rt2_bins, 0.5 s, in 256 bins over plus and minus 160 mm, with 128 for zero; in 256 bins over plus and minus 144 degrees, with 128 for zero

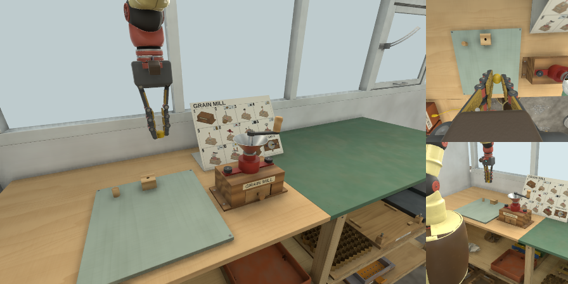R 724 -89 249, 0 0 -100, -35 -94 0, 20. Base. Camera 231 163 428, 68 -63 -38, -69 -73 -2

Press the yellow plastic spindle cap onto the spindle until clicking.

0 80 35 155 128 128 128 255 128 128 128
